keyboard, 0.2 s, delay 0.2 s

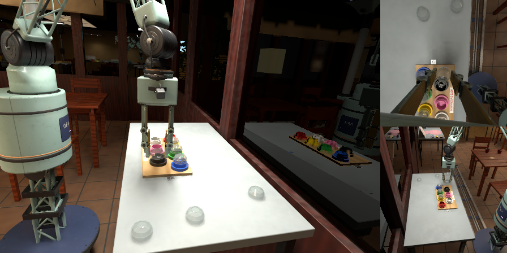R -91 301 651, 1 100 -2, -100 0 -8, 49. Base. Camera 385, 2 31 95, 100 -7 0

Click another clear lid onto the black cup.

> f9 w15 x9
